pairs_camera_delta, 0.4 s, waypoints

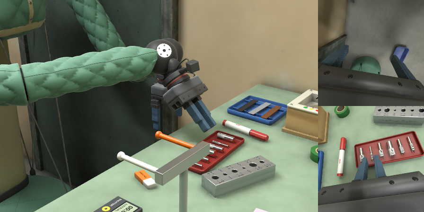R 121 46 1125, 56 82 -12, -61 32 -72, 17. L 28 39 1396, 1 92 40, -57 33 -75, 110. Camera 1355, -1 -92 -39

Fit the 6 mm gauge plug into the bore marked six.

R: position x=+16 y=+29 z=-1 | L: rotation rx=-0.1 ry=+0.0 rz=+0.0
